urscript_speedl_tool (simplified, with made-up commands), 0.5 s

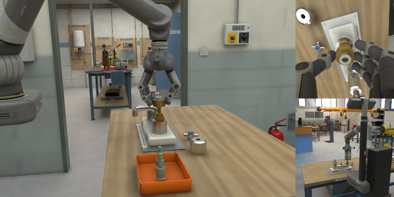R 38 180 933, -2 100 0, -98 -2 18, 38, tips 0 -31 176, 30 31 178, 0 30 180, -30 31 178. Camera 349, 0 19 98, 100 3 0

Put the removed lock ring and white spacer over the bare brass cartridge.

speedl(in_tool([0.000, 0.000, 0.043, 0.00, 0.00, 0.00]), a=5)
rq_move(217)
set_thumb([0.000, 0.000, 0.000])
set_index([0.000, 0.000, 0.000])
set_middle([0.000, 0.000, 0.000])
set_ring([0.000, 0.000, 0.000])
